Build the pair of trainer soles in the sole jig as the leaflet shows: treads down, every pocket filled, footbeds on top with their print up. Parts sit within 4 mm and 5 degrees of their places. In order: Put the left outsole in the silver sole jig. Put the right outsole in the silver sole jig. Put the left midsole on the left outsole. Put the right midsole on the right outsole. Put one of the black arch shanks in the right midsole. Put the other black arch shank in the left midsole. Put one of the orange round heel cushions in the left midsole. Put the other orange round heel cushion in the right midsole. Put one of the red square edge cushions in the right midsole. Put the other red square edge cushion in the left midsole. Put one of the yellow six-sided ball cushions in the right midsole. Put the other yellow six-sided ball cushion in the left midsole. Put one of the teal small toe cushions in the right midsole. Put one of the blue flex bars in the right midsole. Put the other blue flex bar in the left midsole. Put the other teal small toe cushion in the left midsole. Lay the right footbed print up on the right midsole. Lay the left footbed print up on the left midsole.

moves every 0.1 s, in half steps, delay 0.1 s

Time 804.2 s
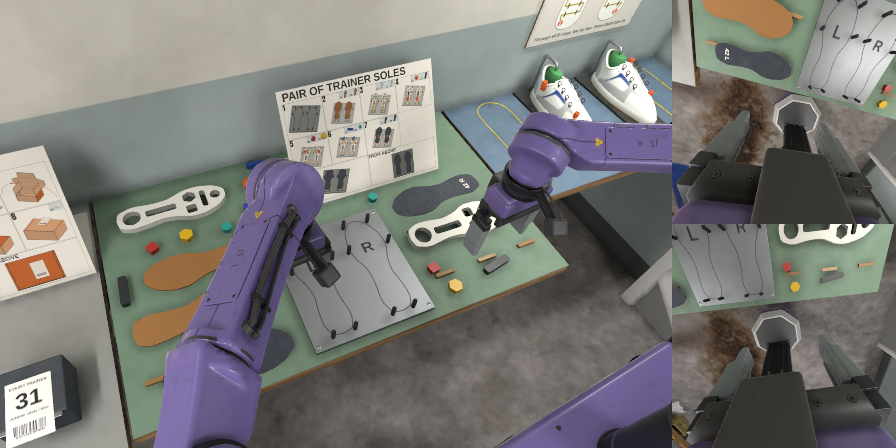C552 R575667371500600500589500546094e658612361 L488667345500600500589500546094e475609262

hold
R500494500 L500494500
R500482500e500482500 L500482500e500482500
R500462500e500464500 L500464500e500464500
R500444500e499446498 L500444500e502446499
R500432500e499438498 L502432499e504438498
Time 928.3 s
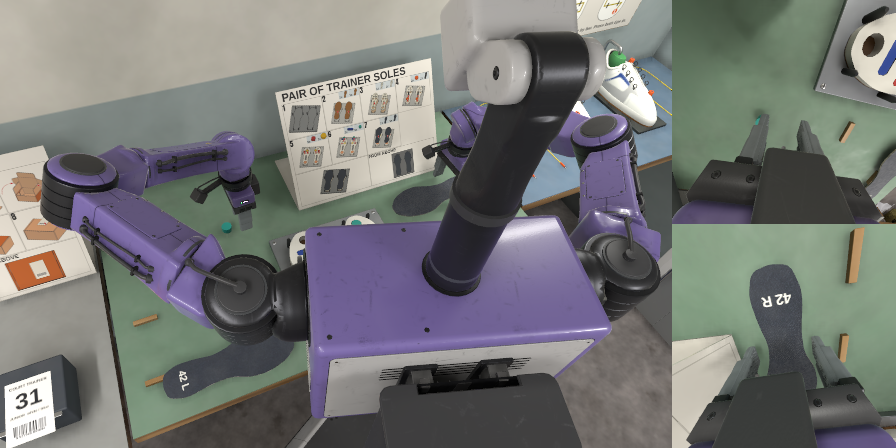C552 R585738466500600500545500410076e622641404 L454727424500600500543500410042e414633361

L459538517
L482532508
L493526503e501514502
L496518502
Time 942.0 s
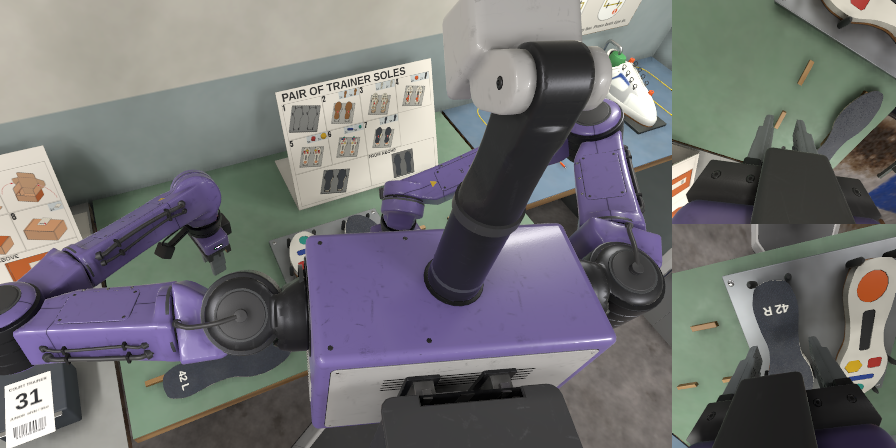C552 R538725394500600500408500461068e613632401 L445717386500600499562499422030e404644313

B439500500
B436500500
B437500499
B442500500
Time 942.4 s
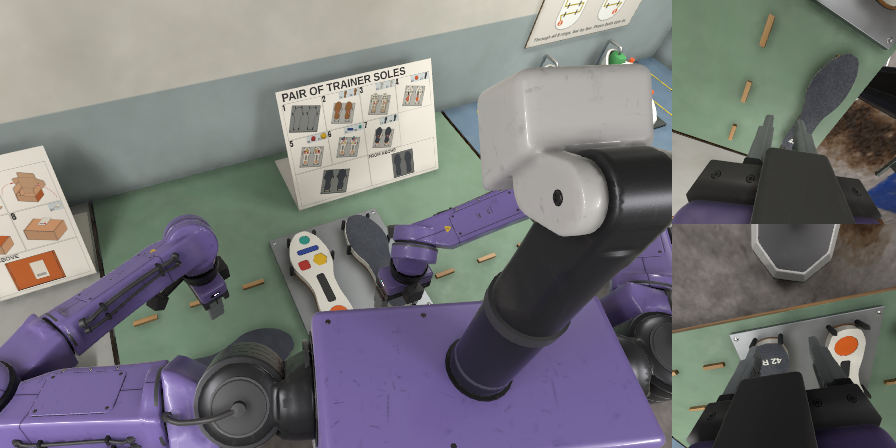C552 R541725366500600500408500461068e615632377 L448716357500600500562500422030e406644290

B450500499
B462500500
B477500500
hold
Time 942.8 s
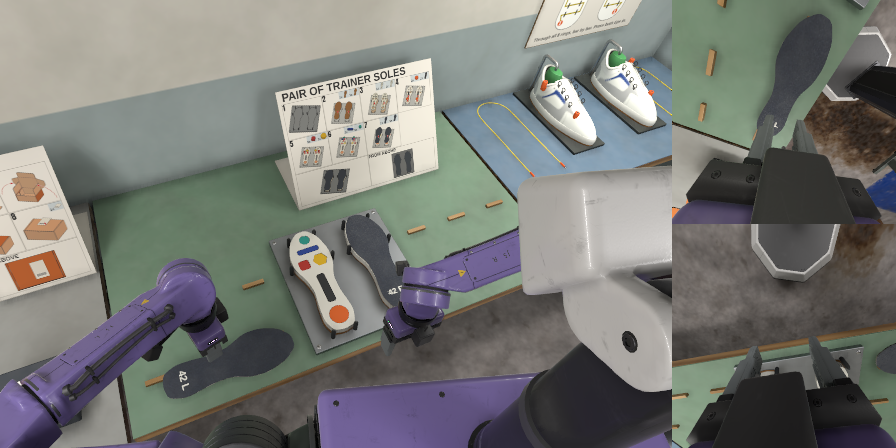C552 R543724346500600501408501461068e617632357 L450715338500600500562500421030e408644269

hold
hold
hold
hold
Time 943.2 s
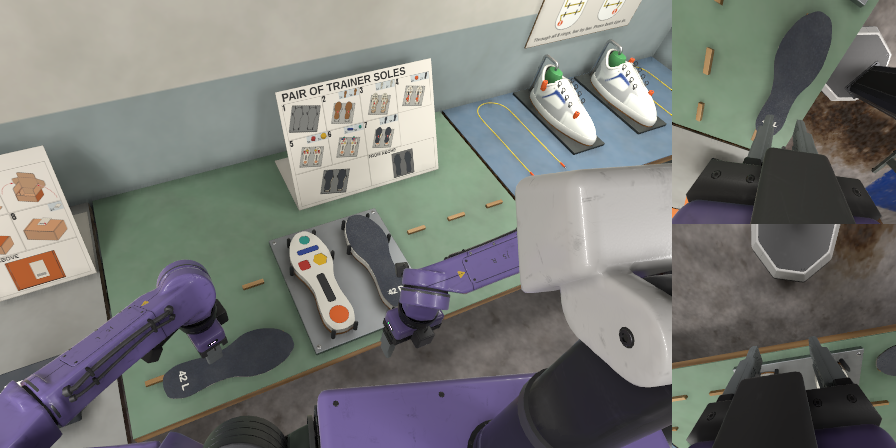C552 R543725347500600500408500461068e617632355 L450716339500600500562499422030e408644267

L500504496503502501540
L500512500503506501540
L500528504506512504528
L499540503507518506500
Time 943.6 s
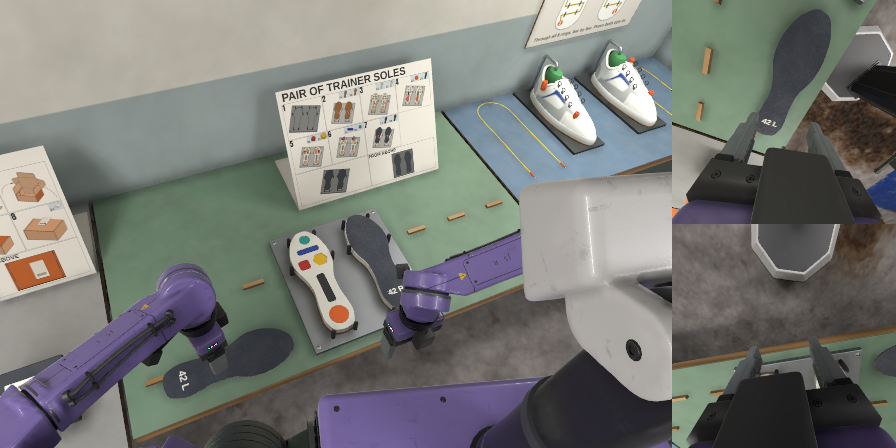C552 R543725346500600500408500461068e617632355 L450717338500600501561500421076e408644267

L501556502512524508500
L500566500515528509500
L501570502516530508500
L499564503516528506500
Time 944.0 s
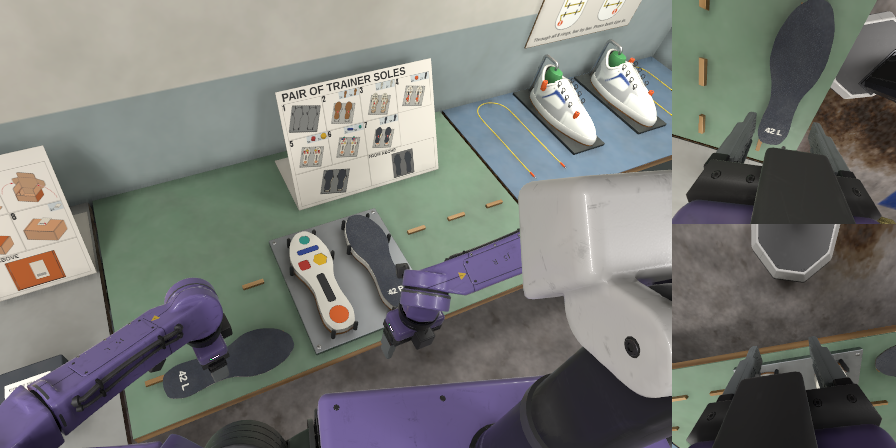C552 R543725346500600500408500461068e617632355 L450725338496600506551507414076e408644268

L501552502513522505500
L500538500
L500528500505508502500
L500522500
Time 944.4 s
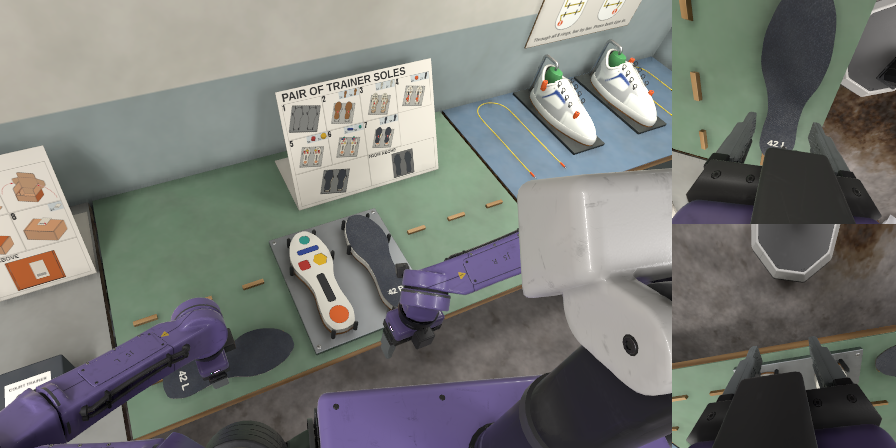C552 R543725346500600500408500461068e617632355 L450733339494599513541514410076e408644270

L500516500
L500512500
hold
hold
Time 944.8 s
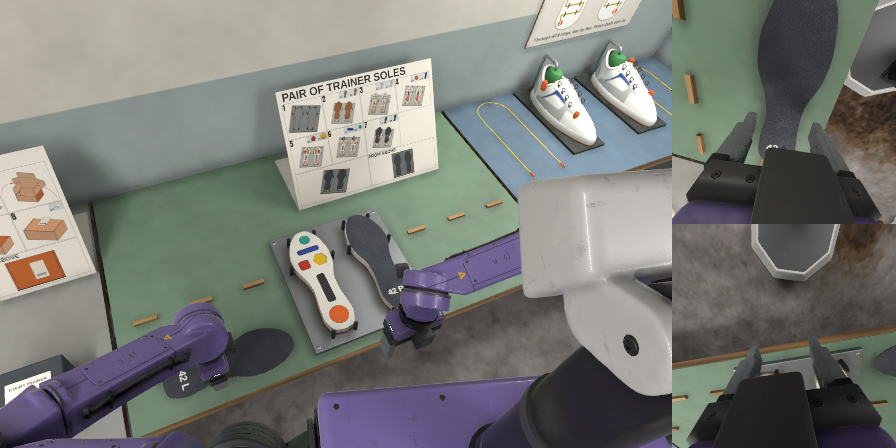C552 R543725346500600500408500461068e617632355 L450736339494599514540515409076e408643272

hold
hold
L499508503
L497518503
L497526503
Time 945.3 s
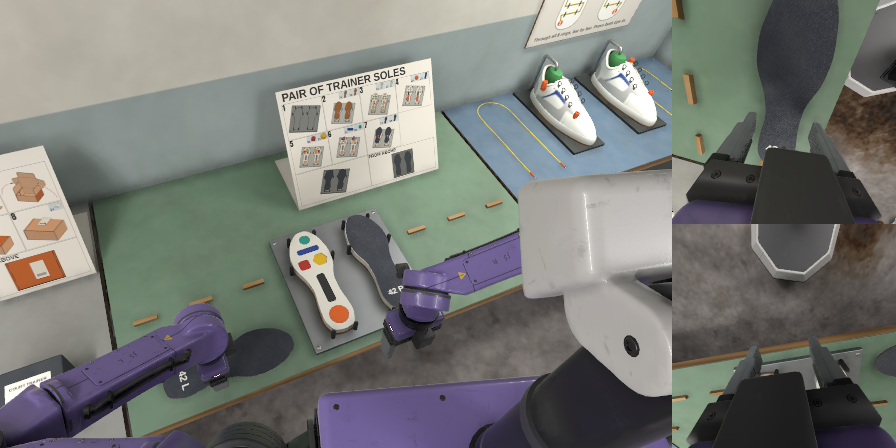C552 R543725346500600500408500461068e617632355 L450736339495599514540515409076e408643272

L497530503
L497526503
L500520504
hold
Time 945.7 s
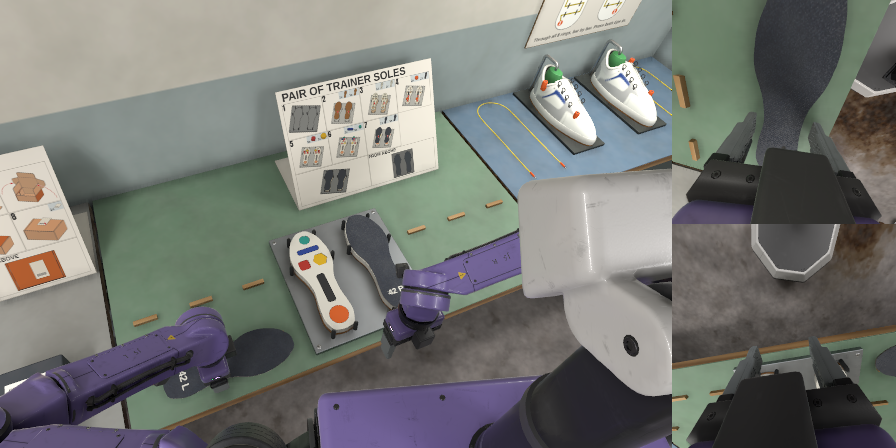C552 R543725346500600500408500461068e617632355 L449741339494599514540515409076e408641277

L500506500
hold
L500500500500500500460
L500500500500500500460
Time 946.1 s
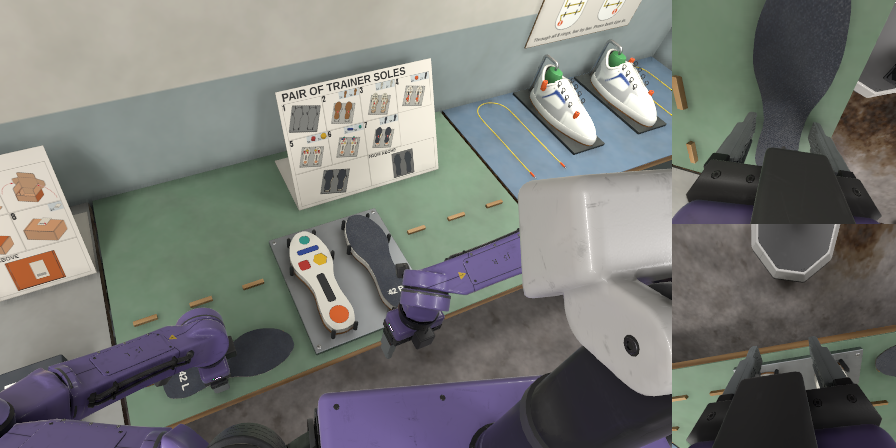C552 R543725346500600500408500461068e617632355 L449742340495599514540515409076e408640278

L500500500500500500460
L500500500500500500490
L500500500500500500490
L500500500500500500490
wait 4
L500488500
L500472500
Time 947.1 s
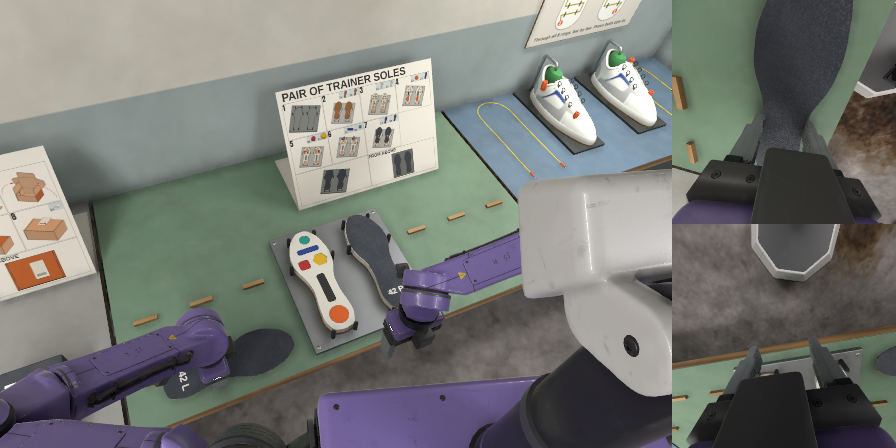C552 R543725346500600500408500461068e617632355 L449742340495599514540515409056e408640278

L503444501
L505422502500498500500
L515416509498490501500
L525422518498480501500
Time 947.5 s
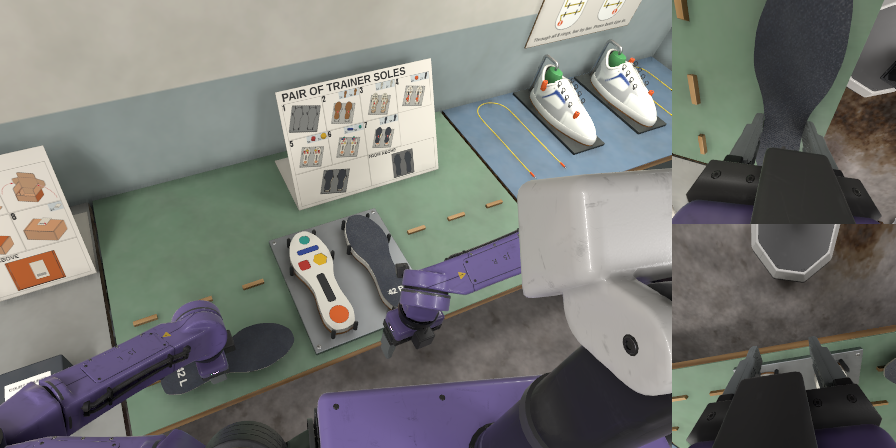C552 R543725346500600500408500461068e617632355 L449736340495599514540515409056e408642272

L542446532496466500500
L556468546496454500500
L568484554495444498500
L577494559494440496500
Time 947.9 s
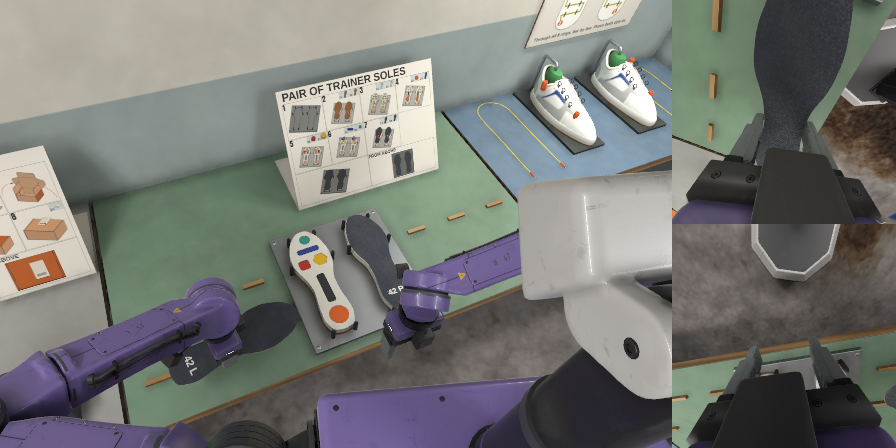C552 R543725346500600500408501461068e617632355 L455726345492599511555513418056e408638279

L581496559496438495500e556444644
L582498561498436494500
L581498559498436494500
L582500561497436493500
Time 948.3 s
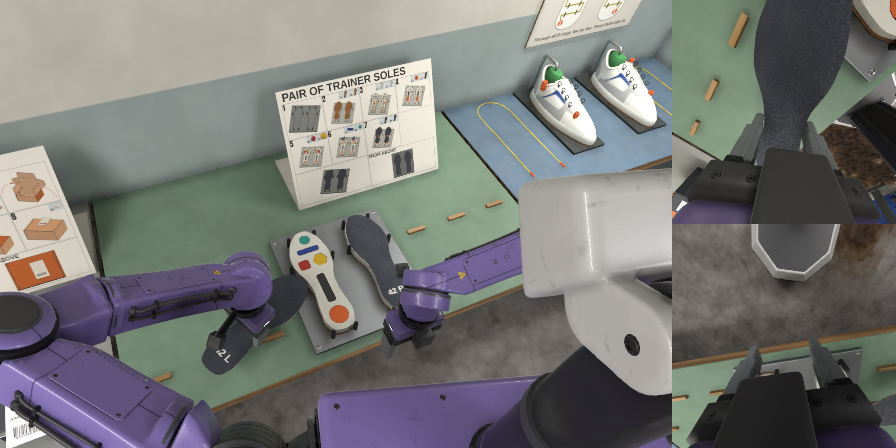C552 R543725346500600500408500461068e617632355 L467725354491599506579511440056e415627302

L584500560497436493500
L584500560499436492500
L584498560500436494500e573494576
L582498561500436494500e569500567
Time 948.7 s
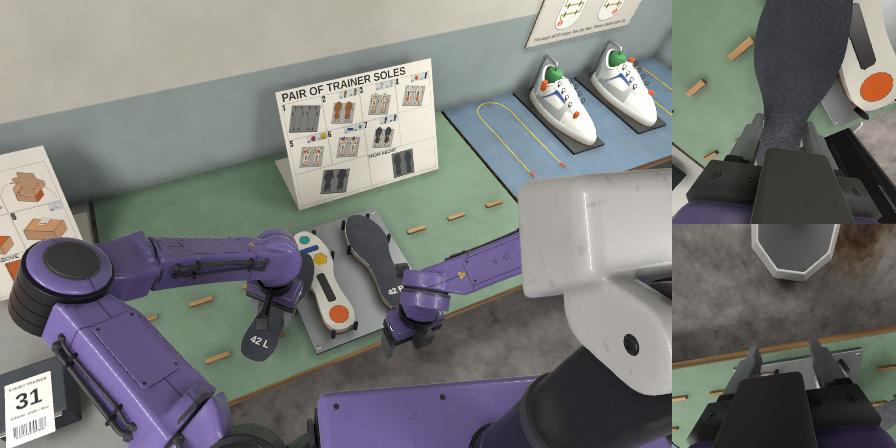C552 R543725346500600500408500461068e617632355 L479725363493600501595507469056e426624318

L582498561500436494500
L583500563501436493500
L583500563501436493500
L580500562501438493500
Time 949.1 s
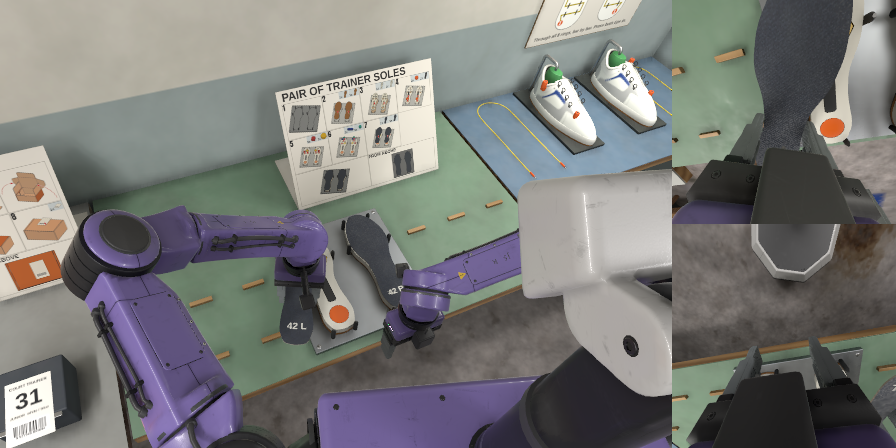C552 R543725346500600500408501461068e617632355 L491725373496600499600504503056e437624328

L573504556501444493500e567512541
L566510548502450495500e557514533
L548518536502464495500e543520525
L530524524501476497500e531518517
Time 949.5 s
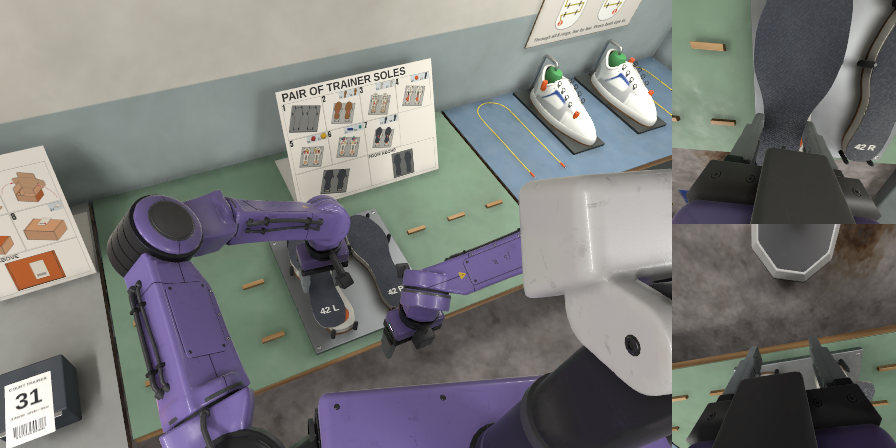C552 R543725346500600500408500461068e617632355 L502726381499600499595501532056e448625336

L516524513e515518509
L507522506502494499500
L503516501
L500512500
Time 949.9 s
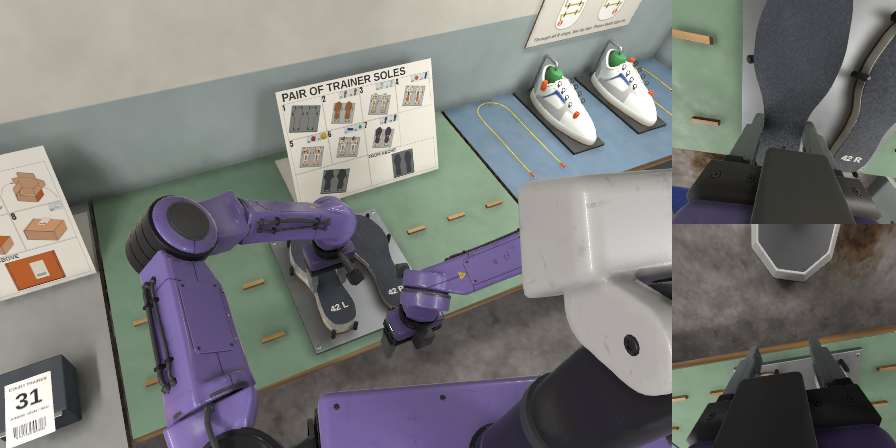C552 R543725346500600500408500461068e617632355 L505729384500600499592500539056e452628338

hold
hold
hold
hold
L497502499
